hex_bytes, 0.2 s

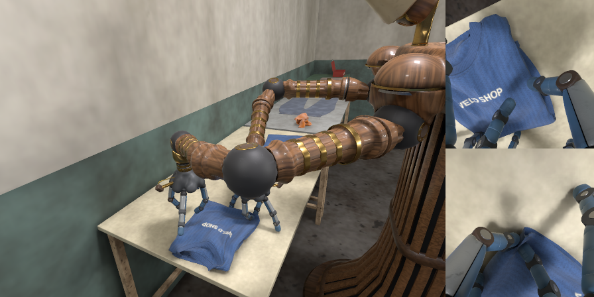R 89 673 845, -1 100 0, -66 0 -76, 1, tips 0 -13 176, 116 0 177, 1 8 172, -116 0 177. L -160 588 798, 0 100 0, -99 0 10, 34, tips 0 30 178, 143 0 161, 0 -24 177, -143 0 161. Base. Camera 1492, -2 39 92, 100 6 0

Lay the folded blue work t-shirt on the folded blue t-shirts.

800800800800800800FFF8008008008008008008008008008008008007568047FD805805737DC08007B47EB8008008008008387E381080080E800800800
